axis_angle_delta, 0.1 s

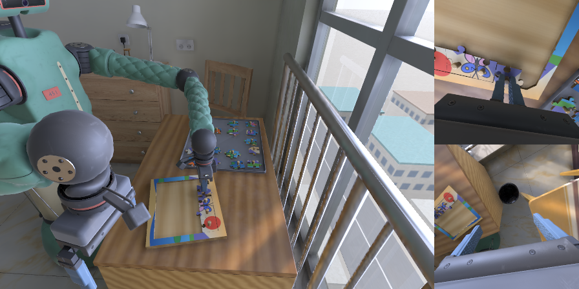R 828 -595 324, 0 0 -100, 0 -100 0, 110. L 839 -138 43, 0 0 -100, -44 90 0, 10. Base. Camera 1053 -779 702, -21 80 -56, 96 26 2

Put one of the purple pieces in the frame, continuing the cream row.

right position: 0.0 0.0 0.0; rotation: -0.55 -0.83 0.05 0.1
left position: 0.0 0.0 -0.3; rotation: -0.24 -0.97 -0.04 0.1; gripper: 0.0
